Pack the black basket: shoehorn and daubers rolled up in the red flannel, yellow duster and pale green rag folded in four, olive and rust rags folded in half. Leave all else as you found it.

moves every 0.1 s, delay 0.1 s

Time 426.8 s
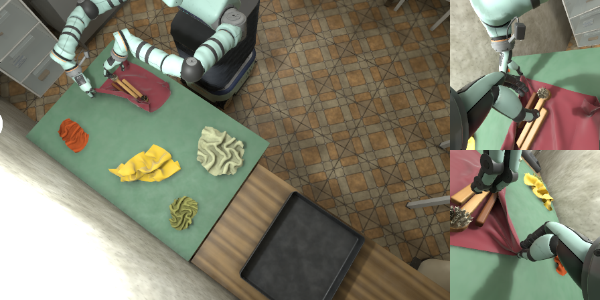C576 R347807389500600500550500413000t509535605i518538604m505544606e344780479 L375795408501600500590499543043t513488604i518432606m504433606e464751386

R500498501500486500500 L494508504500506501500
R501498500500486500500 L494509504500506500500
R502498500500487501500 L494509503500505500500
R502498501500492501500 L497505503
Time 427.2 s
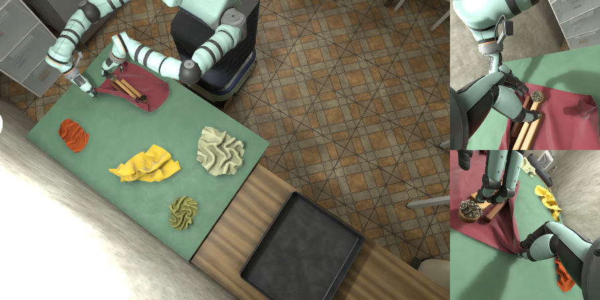C576 R347807389500600500567500425000t509535605i518538604m505544606e346780474 L372799410501600500594500535044t513489604i518432606m504433606e462755387

L500500501500501501500
hold
hold
L498501500500501500500
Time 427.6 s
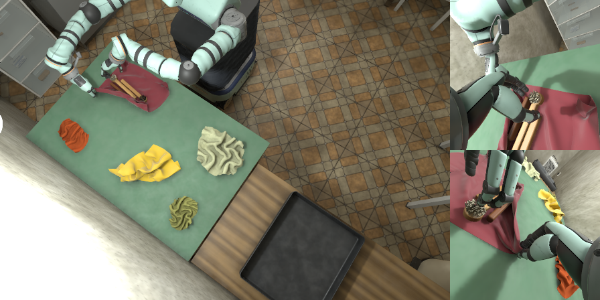C576 R347807390499600500568500427000t509535605i518538604m505544606e346780474 L371800410500600500594500534044t513489604i518432606m504433606e462756386

L494504499500503500500
L492506499500503500500
L493506499500503500500
L496507500
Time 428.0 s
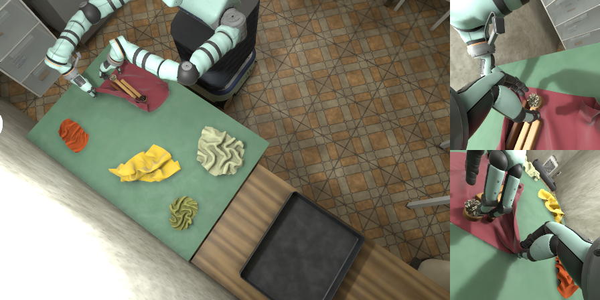C576 R347807389499600500568500427000t509535605i518538604m505544606e346780474 L368803409501600500595500530044t513489604i518432606m504433606e459759388

L499508500
L501509500
L501509500
L501509501e499506500
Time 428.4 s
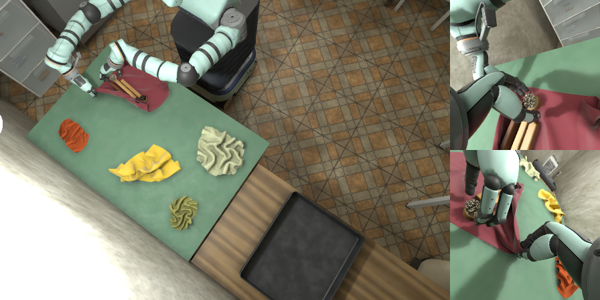C576 R347807389499600500568500427000t509535605i518538604m505544606e346780474 L367807409500600500596500530044t513489604i518432606m504433606e459762387

L502507501e499504500
L502503500
hold
hold
